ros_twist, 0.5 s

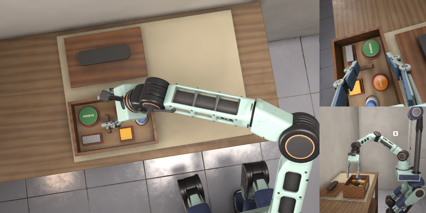R 505 363 154, 4 53 -85, 100 -7 0, 69. Base. Camera 389 236 1406, 7 -3 -100, -22 -98 1

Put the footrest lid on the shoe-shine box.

twist: {linear: {x: 0.232, y: -0.035, z: -0.016}, angular: {x: 0.27, y: -0.02, z: 0.00}}
gripper: {position: 0.066}
cmd_vel: {linear: {x: 0.000, y: 0.000}, angular: {z: 0.000}}
